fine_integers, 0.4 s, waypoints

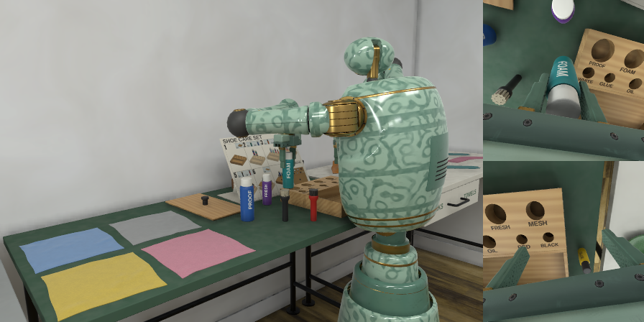R 343 -307 146, 0 0 -100, 0 -100 0, 110. L 389 63 178, 1 0 -100, -13 -99 -1, 43. Base. Camera -481 1285 466, 66 -73 -18, -74 -67 -3
34296,-30749,14553,31400,2,-5,11000,38895,6329,17785,-31298,2074,-89,4269,0,0,0

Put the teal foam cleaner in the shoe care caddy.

34262,-30781,14582,31414,2,5,11000,40934,-8154,17602,-31358,2078,-154,3807,-1,0,-1
